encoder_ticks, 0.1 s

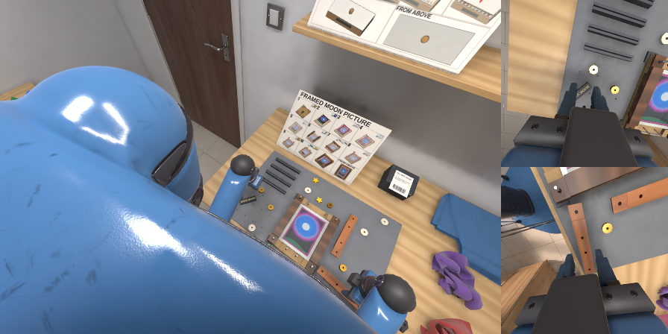R joints -2 -22 131 1 -108 -86, 292 -206 109, 2 1 -100, 100 -4 1, 41. L joints 16 -20 131 2 -97 -6, 349 280 124, 24 2 -97, 16 -99 2, 30. Torso joints 732. Base. Camera 81 46 862, 38 35 -86, 68 -74 0
2025,1793,3539,2056,823,1074,41,2225,1823,3534,2076,946,1985,30,732,0,0,2048

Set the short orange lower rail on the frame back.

2033,1793,3526,2048,825,1052,41,2225,1823,3534,2076,946,1985,30,732,0,0,2048
